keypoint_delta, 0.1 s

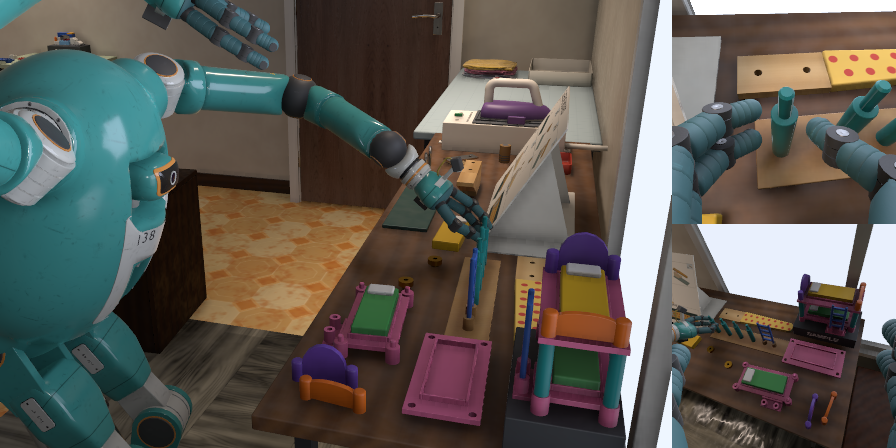R -94 115 898, 85 50 13, 11 8 -99, 126, tips 0 -75 146, 12 74 147, -12 74 147. L 269 526 1268, 73 60 -33, -41 0 -91, 30, tips 0 24 145, 12 -23 146, -12 -23 146. Base. Camera 599, 0 37 93, 100 1 0

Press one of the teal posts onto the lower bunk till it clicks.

L502508499499499497503499505t500500500i500500500m500500500 B500500500
